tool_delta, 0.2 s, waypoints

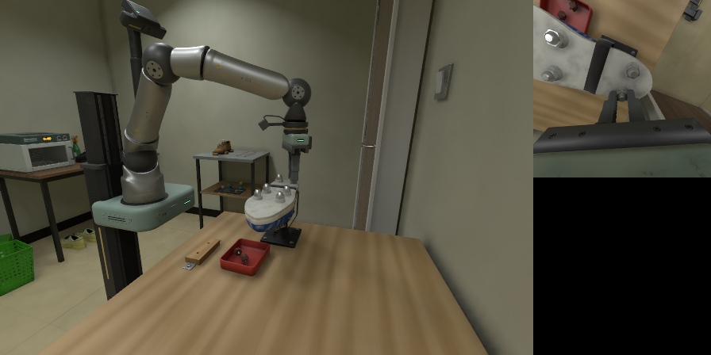R 78 166 670, 0 100 0, -15 0 99, 16. Base. Camera 348, 0 25 97, 100 -1 0

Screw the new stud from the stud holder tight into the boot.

R500500500500500554484 B500500500
